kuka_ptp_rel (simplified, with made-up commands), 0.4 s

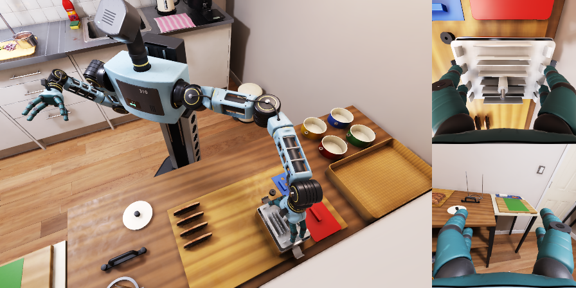R joints -20 4 75 144 -72 89 -143, 306 -352 1091, 86 50 -14, 52 -83 19, 112, tips 19 -66 131, 19 66 131, -19 66 131, -19 -66 131. L joints 46 98 -56 68 -81 83 14, 321 684 939, 0 0 -100, 73 69 0, 112, tips 19 69 128, 19 -72 127, -19 -72 127, -19 70 128. Torso joints 682. Base. Camera 646 543 1706, -57 -22 -79, -36 93 -1

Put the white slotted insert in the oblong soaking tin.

L: PTP_REL {A1 -0.44, A2 -0.71, A3 -0.60, A4 -0.52, A5 0.09, A6 -1.09, A7 -0.07}
L: GRIP(110.9)
